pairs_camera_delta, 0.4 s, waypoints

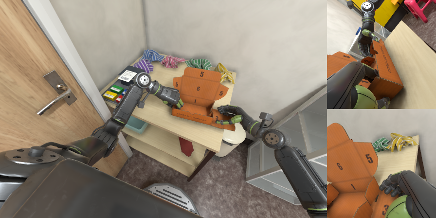R 271 30 608, -80 6 60, 37 -73 57, 65, tips 15 6 125, 21 87 126, 4 87 125, -12 88 121, -27 89 109. L 60 -10 659, 30 43 85, -91 -13 39, 11, tips 16 -35 123, 23 -62 125, 8 -61 124, -10 -44 56, -22 -42 51. Base. Camera 1334, 0 -63 -78

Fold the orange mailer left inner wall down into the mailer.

R: position x=+0 y=+2 z=+2 rotation rx=-0.7 ry=-0.1 rz=+0.3 thumb thumb_x=+0 thumb_y=+0 thumb_z=+0 index index_x=+0 index_y=+0 index_z=+0 middle middle_x=+0 middle_y=+0 middle_z=+0 ring ring_x=+0 ring_y=+0 ring_z=+0 little little_x=-6 little_y=-6 little_z=+2 | L: position x=+1 y=+4 z=+7 rotation rx=-4.0 ry=-4.7 rz=+3.2 grip=-11 thumb thumb_x=+2 thumb_y=-20 thumb_z=-8 index index_x=-2 index_y=+12 index_z=-5 middle middle_x=-3 middle_y=+13 middle_z=-7 ring ring_x=+0 ring_y=+1 ring_z=+0 little little_x=+0 little_y=+0 little_z=+0 | base forward=+0 left=+0 turn_left=+0.0
